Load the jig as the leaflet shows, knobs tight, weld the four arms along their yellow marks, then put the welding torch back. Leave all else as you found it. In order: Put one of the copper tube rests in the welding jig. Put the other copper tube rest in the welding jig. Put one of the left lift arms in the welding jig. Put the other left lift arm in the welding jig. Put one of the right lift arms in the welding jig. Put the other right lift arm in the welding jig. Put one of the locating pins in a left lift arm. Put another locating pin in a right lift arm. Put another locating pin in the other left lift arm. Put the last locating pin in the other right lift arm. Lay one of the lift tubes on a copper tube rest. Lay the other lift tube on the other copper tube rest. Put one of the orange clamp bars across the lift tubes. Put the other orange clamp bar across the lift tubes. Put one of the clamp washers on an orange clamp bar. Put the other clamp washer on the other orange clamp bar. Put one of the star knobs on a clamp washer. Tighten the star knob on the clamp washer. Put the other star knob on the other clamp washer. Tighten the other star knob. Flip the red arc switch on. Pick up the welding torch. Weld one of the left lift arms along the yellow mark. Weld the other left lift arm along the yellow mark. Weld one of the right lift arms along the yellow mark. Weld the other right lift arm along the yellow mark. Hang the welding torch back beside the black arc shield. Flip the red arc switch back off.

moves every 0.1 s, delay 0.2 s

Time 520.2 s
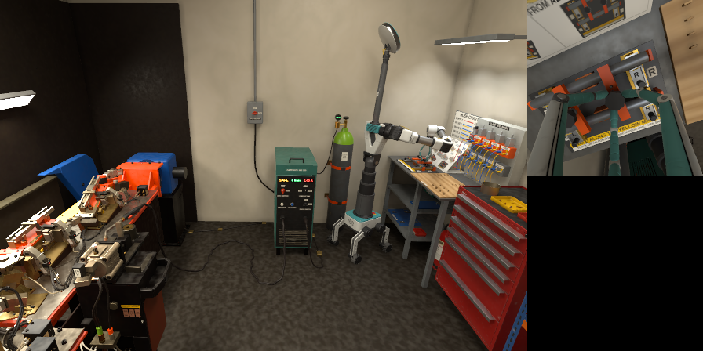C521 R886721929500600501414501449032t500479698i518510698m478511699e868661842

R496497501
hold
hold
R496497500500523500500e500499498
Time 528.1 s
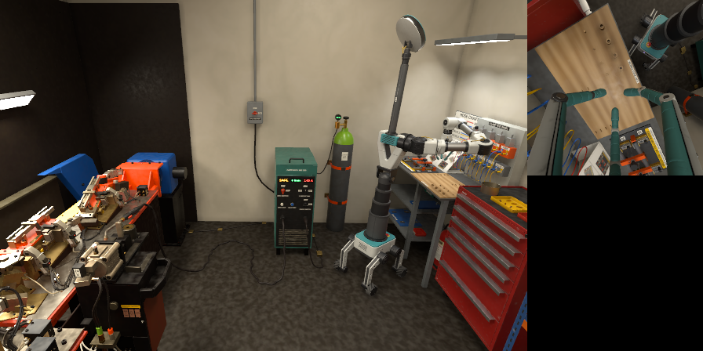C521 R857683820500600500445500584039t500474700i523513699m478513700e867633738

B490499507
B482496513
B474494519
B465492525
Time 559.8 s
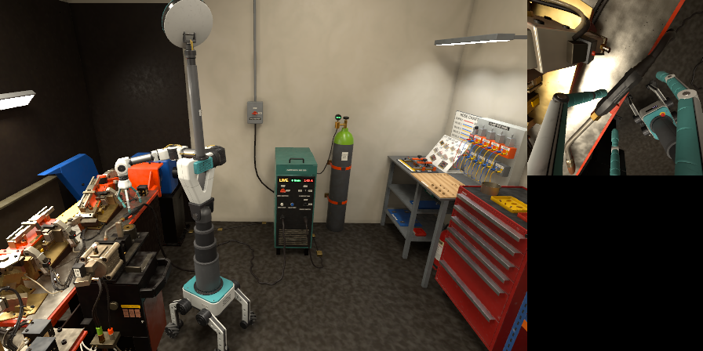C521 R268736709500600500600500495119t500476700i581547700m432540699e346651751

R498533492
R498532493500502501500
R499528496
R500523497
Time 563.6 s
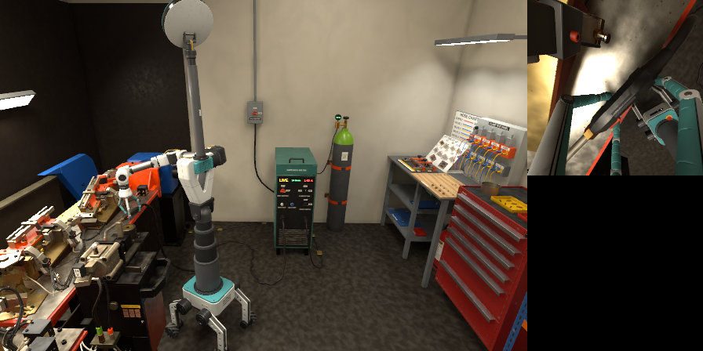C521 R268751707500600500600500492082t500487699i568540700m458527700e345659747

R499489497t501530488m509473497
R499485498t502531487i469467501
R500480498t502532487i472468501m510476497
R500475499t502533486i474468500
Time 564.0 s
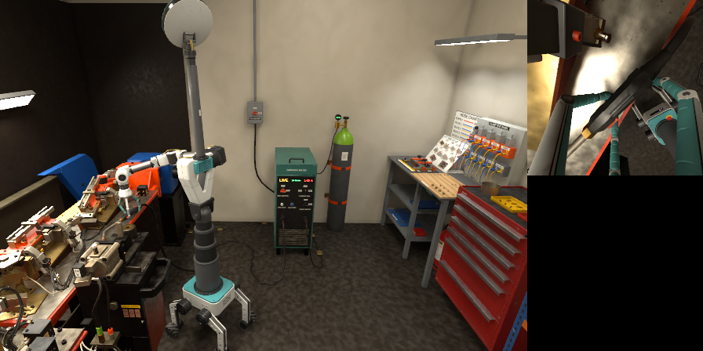C521 R267750707500600500600500492082t500484700i565539701m455523700e345658747

R501471499t502533486i475468500m510477496
R501467499t502533486m509477496
R501469498t502533486i475470500m509476496
R501474498t502533486m508476496
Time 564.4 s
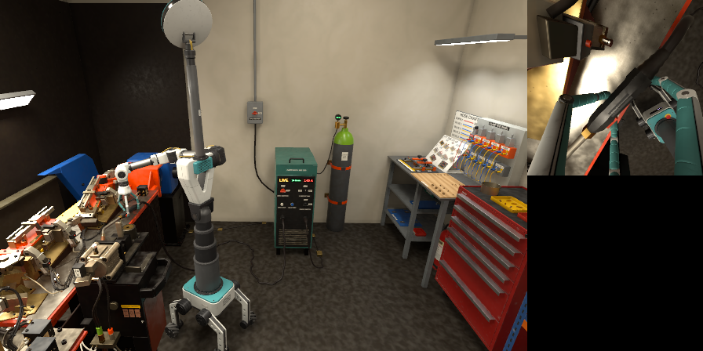C521 R267745707499600501600501492082t500483700i565536701m455523701e345656748

R501483498t502534486
Rt502534486
Rt502534486
R501493498498500500500t502534486
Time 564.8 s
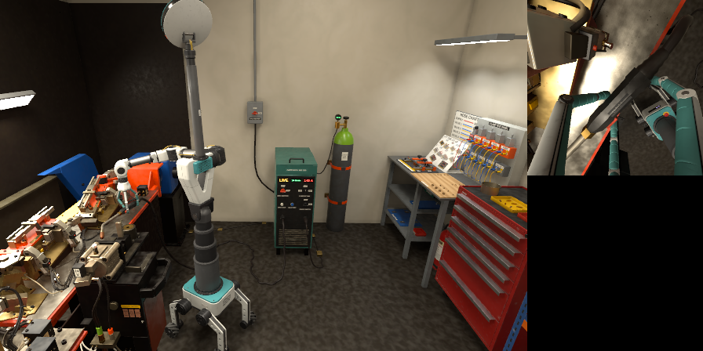C521 R267739707499600500600501492082t500483700i565535701m455523701e345652749

Rt502534486
Rt502534486
Rt502534486
Rt502534486
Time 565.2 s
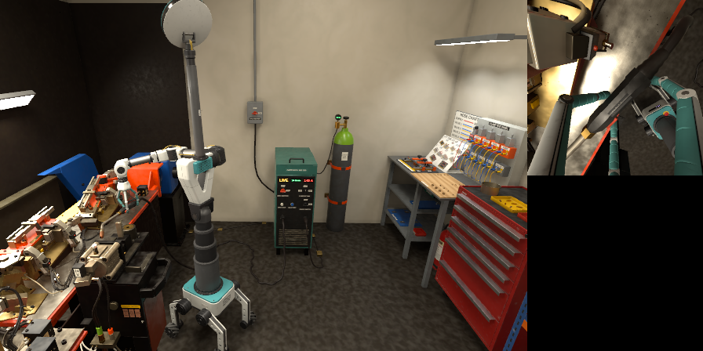C521 R267738707499600500600501492082t500483700i565535701m455523701e345652750

R501492499t502534486
R501487499t502534486e499491497
R501479499t502534486e500484497
R501470498t502533486e500476495
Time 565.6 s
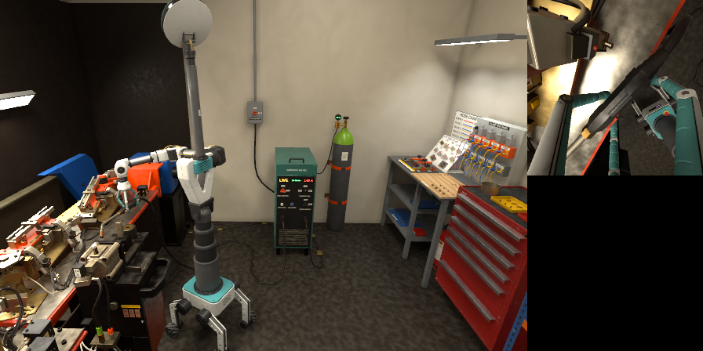C521 R267738707500600499600500492082t500483700i565535701m455523701e345652750

R501464498t502533486m508477496e501472495
R501458498t502533486e501468496
R501458499t502533487e501467496
R501461498t502534487e500469496
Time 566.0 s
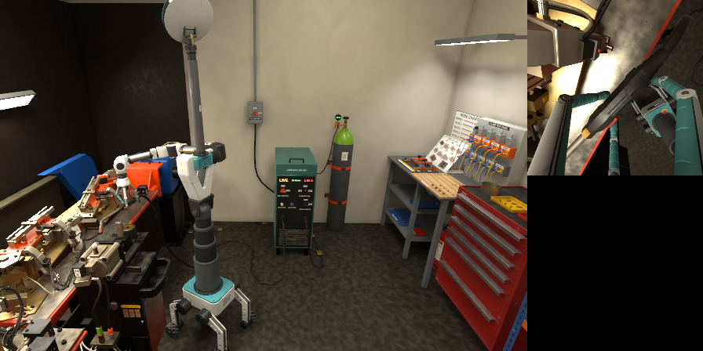C521 R267729707499600500600501492082t500483700i565535701m455523701e346643749

R501464498t502534487e500470496
R501465498t502534486e500471496
R501464498t502534486e500470497
R502463498t502534486e500469498
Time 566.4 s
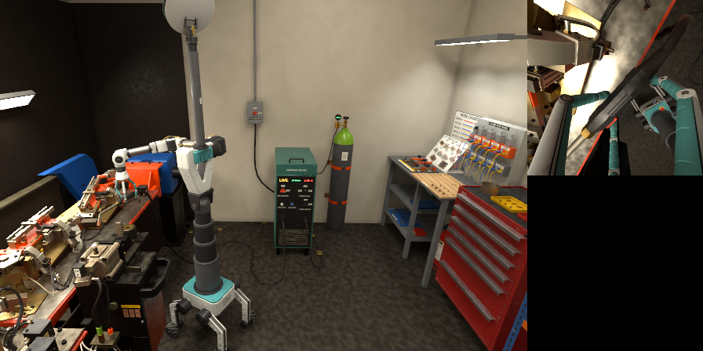C521 R267718707499600499600500492082t500482700i565535701m455523701e346633748

R502463498t502534486m507477496e500469498
R501464498t502534486e499470498
R501467499t502534486m507478496e499472498
R501466499t502534486e499472498
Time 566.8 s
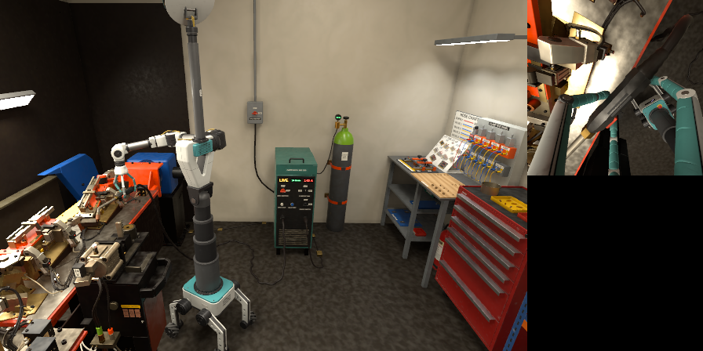C521 R267708707499600499600501492082t500482700i565535701m454522700e347623748

R501468498t502534486e499472498
R501471498t502534487e499475497
R502478498t502534487
Rt502534487
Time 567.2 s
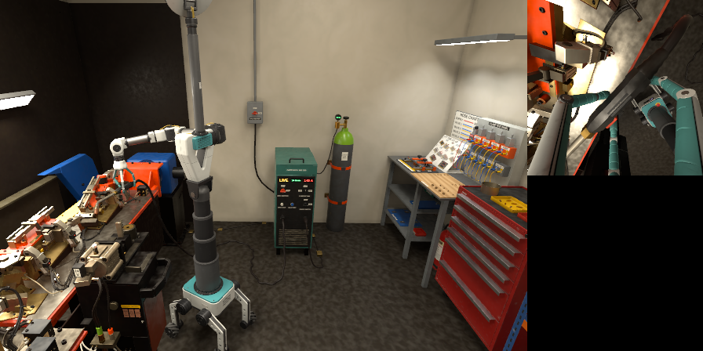C521 R267700707499600499600501492082t500482700i565535701m455522700e347614747

Rt502534486i475472500
Rt502534486
Rt502534487
Rt502534487
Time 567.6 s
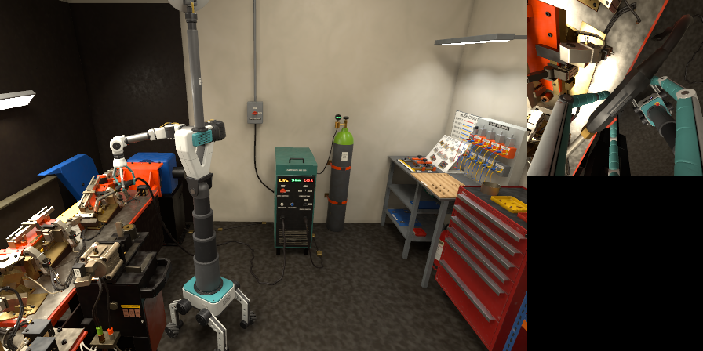C521 R267698707499600499600501492082t500482700i565535701m454522700e347612748

Rt502534487
R501494498t502534486
Rt502534486
Rt502534487
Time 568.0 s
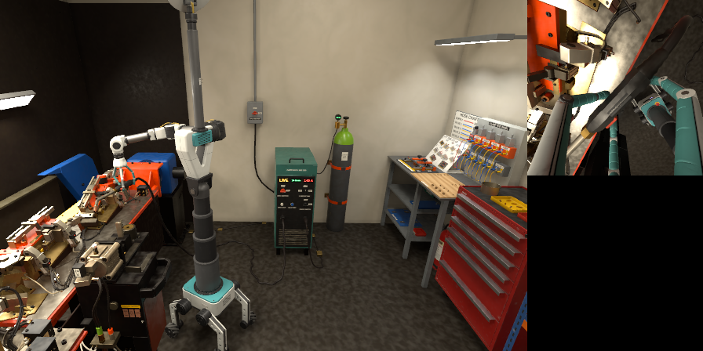C521 R267698707499600499600501492082t500482701i565535701m454522700e347612748

Rt502534487
Rt502534487
Rt502534486
R503493501500497499500t502534486
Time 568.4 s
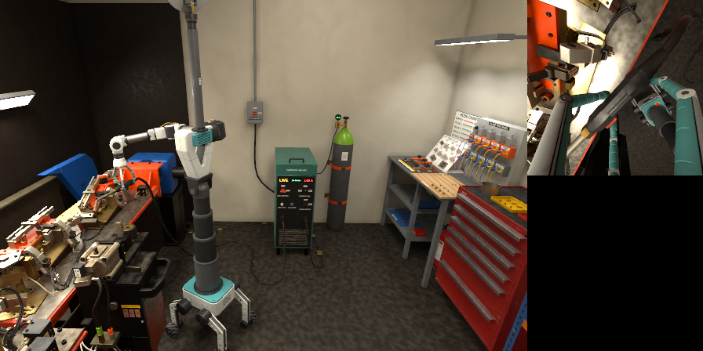C521 R267698707499600499600501492082t500482701i565535701m454522700e347612747

R506491504499495499500t502534487
R510489509499491499500t502534487
R513487513498488499500t502534487
R517485518498484498500t502534486
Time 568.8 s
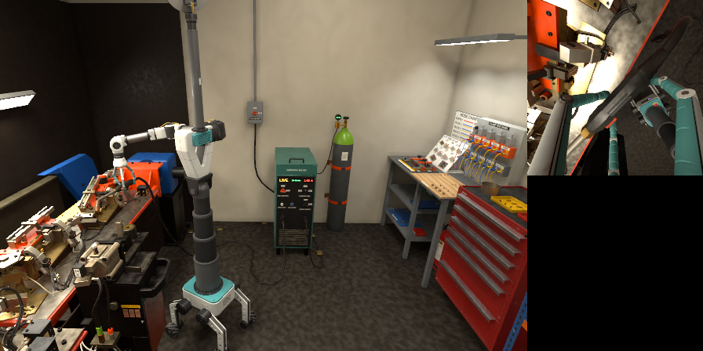C521 R268697708500600499600500496082t500482701i564535701m454522700e348612749

R520483522498481498500t502534486m508479497
R522481525498478498500t502534486
R523480526498477498500t502534487
R524480527497476497500t502534487
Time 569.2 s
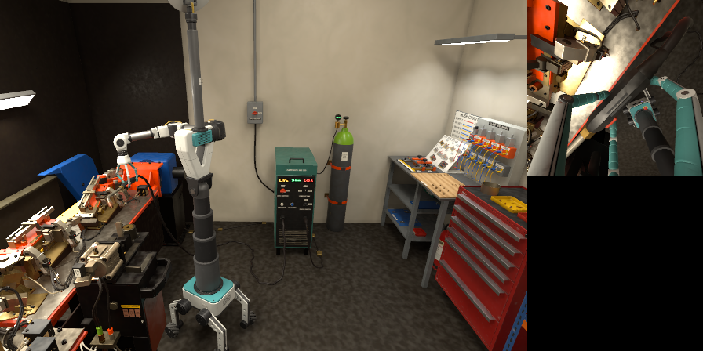C521 R273695714502600498599498512082t500482701i564535701m454521700e351611754

R524481527497476497500t502534486
R524481527497476497500t502534486
R524481527498476497500t502534486
R524480526498476497500t502534486i476471500
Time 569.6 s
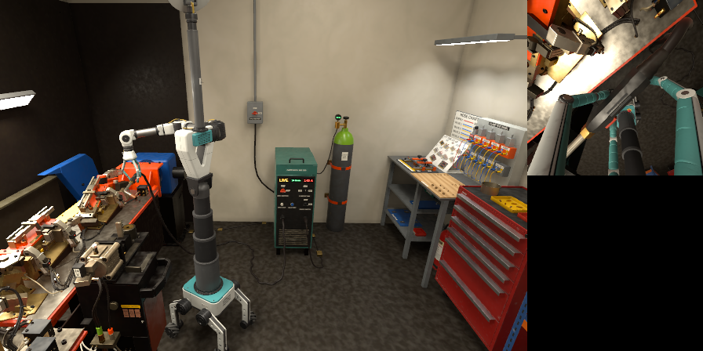C521 R281690724505600496591497541082t500482701i564535701m454521700e359608764

R524481526498476497500t502534487
R524481526498476497500t502534487
R524481526498476497500t502534486
R524481526498476497500t502534486
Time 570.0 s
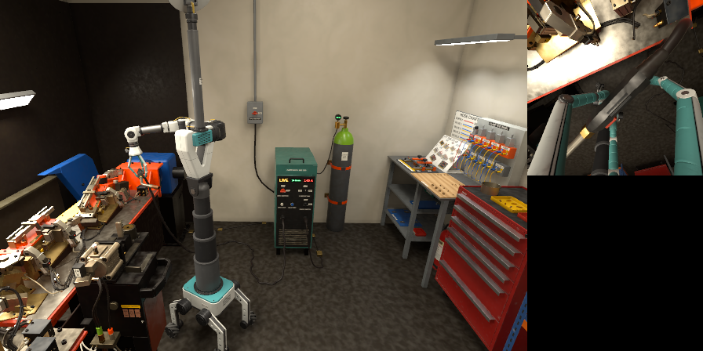C521 R289685733508600496578496563082t500482701i564535701m454521700e365606770

R524481526498476497500t502534486
R524480527498476497500t502534486
R526480528498476496500t502534486
R528478530499477496500t502534486
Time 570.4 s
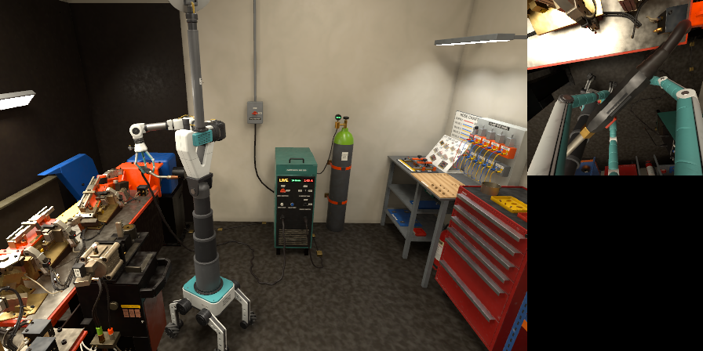C521 R297681742512599497558496581082t500482701i564535701m454521700e372604776

R531477533501478496500t502534486
R534475537502479496500t502534486
R538474540504479496500t502534486
R540472542504479496500t502534486
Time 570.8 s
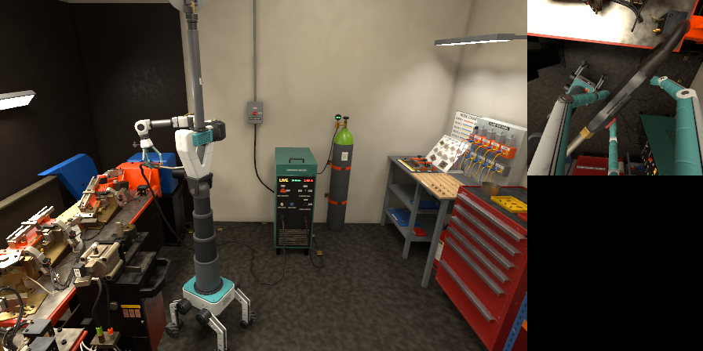C521 R306676753515599500537494593082t500482701i564535701m454521700e380600781

R542472543505479495500t502534486
R543471544505480495500t502534486e538481516
R543472543505480495500t502535486e540483515
R543471543505480495500t502535486e542484514
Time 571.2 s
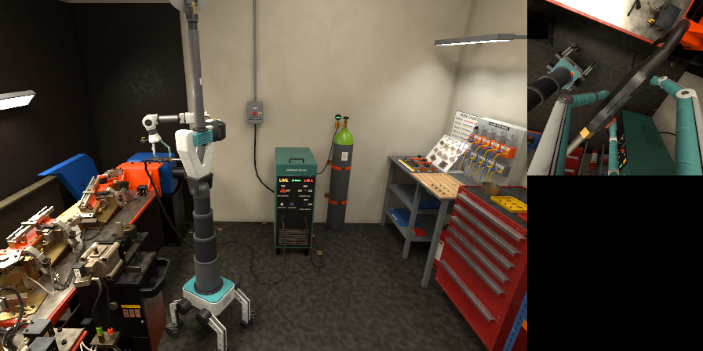C521 R319669768518598509515489598082t500481701i564535701m454521700e392596787

R543471543505480495500t502534486e545487513
R544471544505480495500t502534486e545487511
R543471544505480496500t502534486e546487509
R544471543505480495500t502535486
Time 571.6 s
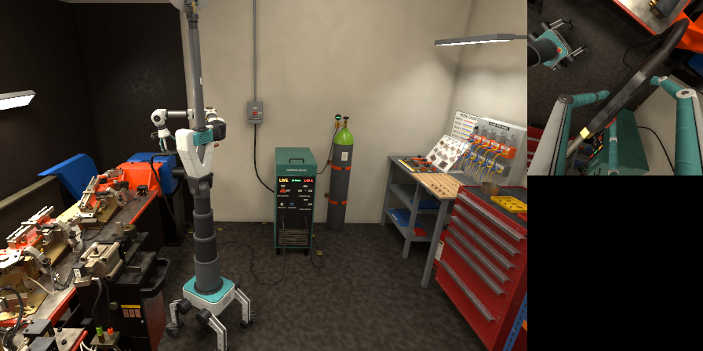C521 R333661784519597517492484598082t500481701i564535701m454521700e406591792

R543470542505480496500t502535486
R544468539505480495500t502535486
R544465537505481496500t502535486
R545462533505484496500t502535486
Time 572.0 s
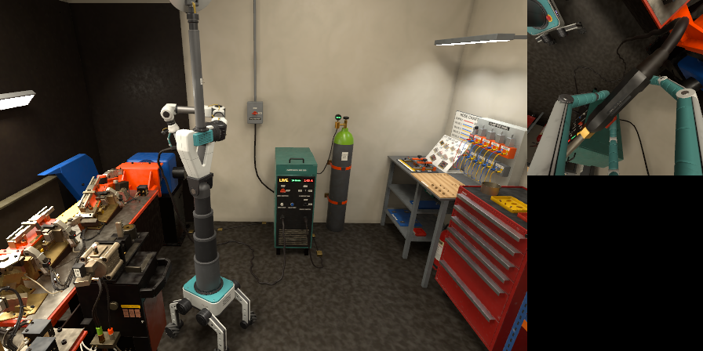C521 R347654799518595526470480593082t500481701i565534701m455521700e422588794

R545458530504486496500t502535486
R545455526504488496500t502535486
R545452523504489496500t502535486
R545450521504490496500t502535486
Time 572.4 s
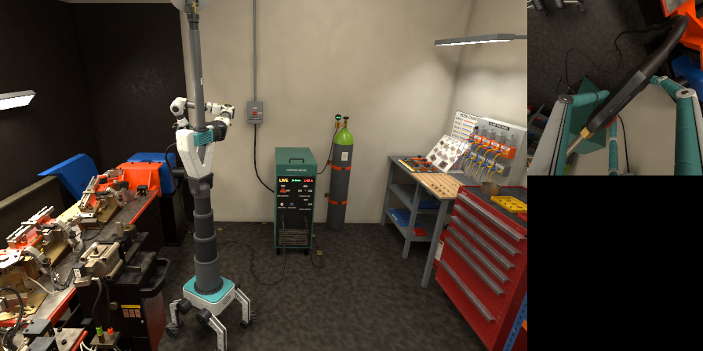C521 R359644809516593532456478587082t500481701i565534701m455521700e434587794

R546450520504490496500t502535486e542494492
R544452519504491496500t502535486e539491491
R540456517504492497500t502535486e539487489
R536459515503492497500t502535486e534488489
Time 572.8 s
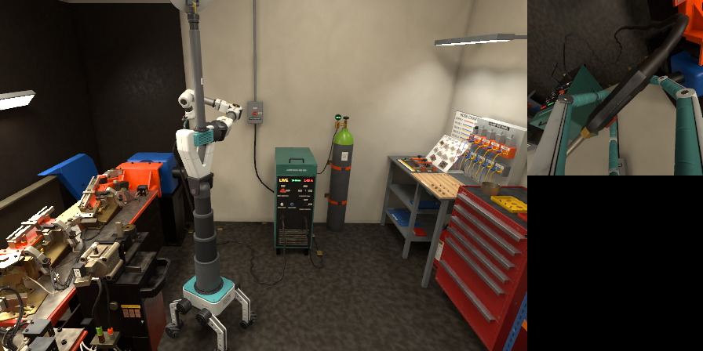C521 R376629819515592537444477580082t500481701i565534701m455521700e450585791

R532462513503493497500t502535486i475473500e531489489
R529465512503493498500t502535486e528490489
R525469509503495498500t502535486e524491490
R520474506502496498500t502535486e520495492
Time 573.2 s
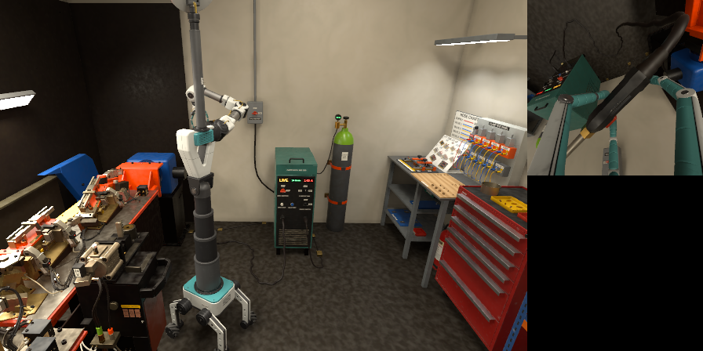C521 R387618825514590541437477574082t500481701i565534701m455521700e460581788

R512481502t502535486e510498496
Rt502535486e507500498
Rt502535486
Rt502535486m507480497
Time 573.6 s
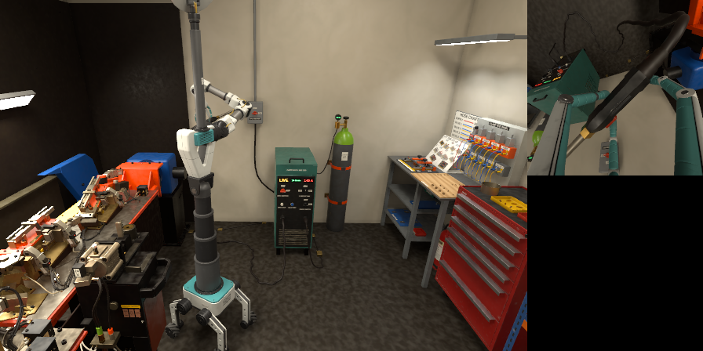C521 R392613827514590542434477572082t500481701i565534701m455521700e464580786

R500493496502500500500t502535486
Rt502535486
Rt502535486
R500494496502500500500t502535486
